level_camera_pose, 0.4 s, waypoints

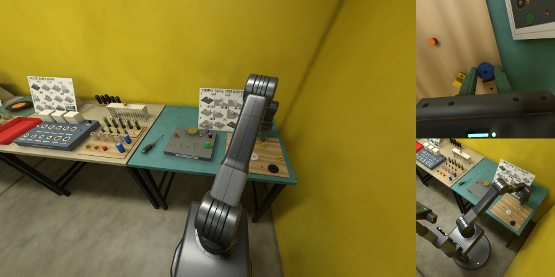R 362 646 705, 0 100 0, 37 0 93, 30. Base. Head 8 43. Camera 1527, 0 69 72, 100 0 0
R591661426500600500537500593030 B500500500 E500500

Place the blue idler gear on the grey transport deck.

R567656422500600500536500593000
